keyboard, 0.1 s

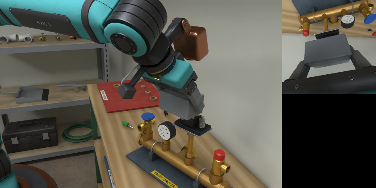R 93 225 507, 46 79 42, -67 0 74, 83. Camera 494, 0 39 92, 100 0 0

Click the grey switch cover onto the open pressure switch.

> d8 f1 w7 x14
